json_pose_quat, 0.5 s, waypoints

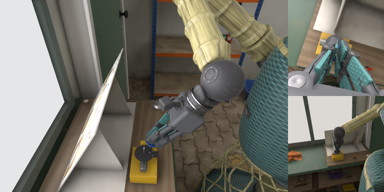R 513 265 164, 55 7 -83, 13 -99 1, 7. Camera 482 617 580, 15 -78 -61, -98 -19 0
{"arm": {"position": [0.513, 0.265, 0.164], "rotation": [0.016, -0.954, -0.064, -0.291], "gripper": 0.007}}

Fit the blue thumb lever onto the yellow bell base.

{"arm": {"position": [0.513, 0.267, 0.160], "rotation": [0.018, -0.954, -0.065, -0.291], "gripper": 0.000}}
